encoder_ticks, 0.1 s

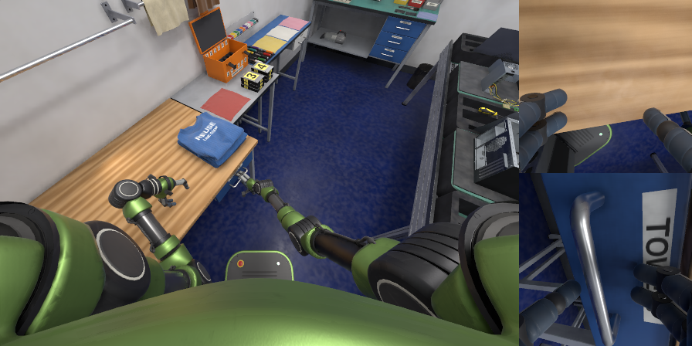R joints -27 16 49 19 -36 -34, 592 116 729, 63 71 -31, 21 23 95, 46, tips 0 -31 145, 12 33 146, -12 30 147. L joints 41 -8 124 50 -100 113, 400 357 930, 15 -9 -98, 74 -65 17, 69, tips 0 44 146, 12 -43 147, -12 -43 147. Torso joints 657. Base. Head 0 60. Camera 99 0 1646, 50 0 -87, 0 -100 0
1740,2228,2601,2260,1642,1667,46,0,-31,145,12,33,146,-12,30,147,2517,1955,3459,2619,914,3338,69,0,44,146,12,-43,147,-12,-43,147,657,0,0,2048,2047,2732

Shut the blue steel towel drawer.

1755,2163,2712,2252,1592,1670,56,0,-32,145,12,49,148,-12,31,147,2517,1954,3459,2619,914,3338,70,0,43,146,12,-43,147,-12,-43,147,658,0,0,2048,2047,2732
